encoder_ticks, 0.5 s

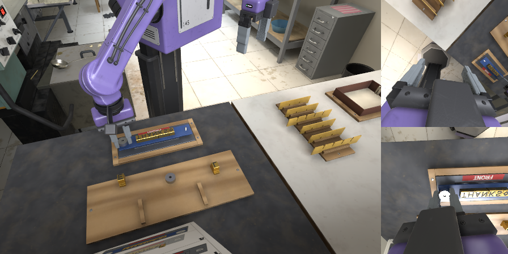R joints 134 -6 -56 130 78 -53 116, 280 -488 38, 0 0 -100, 37 93 0, 26. L joints 130 3 73 85 102 98 -137, 416 -82 231, 0 0 -100, 0 -100 0, 94. Torso joints 691. Base. Camera 720 -665 526, -48 51 -71, 73 68 -1
3567,1982,1415,3522,2939,1450,3372,26,3529,2078,2877,3018,3204,3166,492,94,691,0,0,2048

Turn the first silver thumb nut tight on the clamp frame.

3574,1989,1418,3522,2928,1460,3155,41,3529,2078,2877,3018,3204,3165,493,94,691,0,0,2048
